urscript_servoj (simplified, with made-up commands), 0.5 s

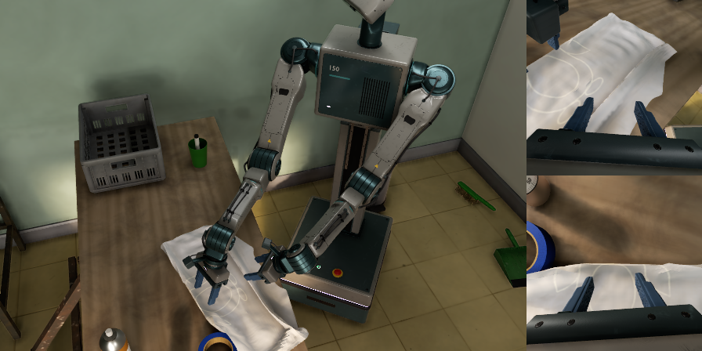R joints 55 -2 41 -11 -80 -148, 843 -251 48, 29 -16 -94, -51 -86 -1, 64. L joints 48 -20 42 34 -84 -81, 706 -150 47, -7 -74 -67, -100 8 2, 63. Torso joints 743. Camera 1558 217 1298, -68 -27 -68, -37 93 0
right: servoj([0.9668, -0.0336, 0.7197, -0.1935, -1.3917, -2.5768])
right: rq_move(108)
left: servoj([0.8341, -0.3475, 0.7364, 0.5968, -1.4710, -1.4199])
left: rq_move(109)
set_torso([0.743])

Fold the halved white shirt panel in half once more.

right: servoj([0.9730, -0.0336, 0.6516, -0.1996, -1.3281, -2.5738])
left: servoj([0.8110, -0.3524, 0.7309, 0.5748, -1.4272, -1.4650])
